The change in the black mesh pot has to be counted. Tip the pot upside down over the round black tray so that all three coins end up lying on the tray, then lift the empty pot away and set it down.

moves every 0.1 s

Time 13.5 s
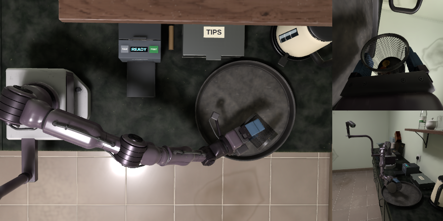C593 R581752225588510546490408539079e483699216

R500496499478498486500
R501493499479498485500
R501489499480498484500
R501487499480499483500
R500484499480500482500
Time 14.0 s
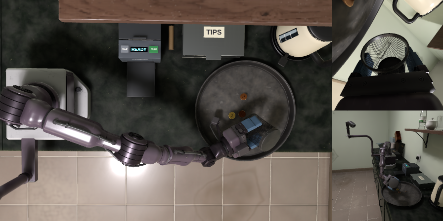C593 R582748225589502546465437569079e483698217

R500483499479501481500
R501483499478501479500
R501486499477502479500
R500490499477503480500
R500493499483502484500
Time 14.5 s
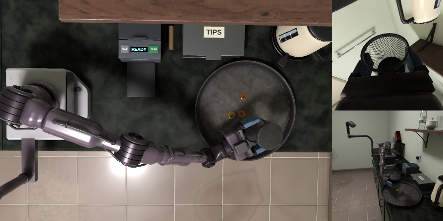C593 R582740224588488546453486587079e483697217

R500497499489501490500
R500499500495501495500
hold
hold
hold
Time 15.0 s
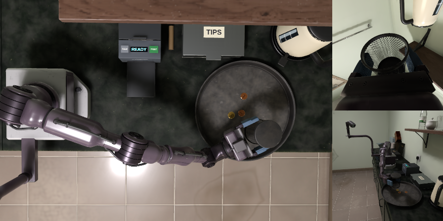C593 R582739224587484546454500589079e483699217

R496499500503498503500
R491498500507496506500
R483497500514492510500
R474496501521488516500
R467496501526486521500
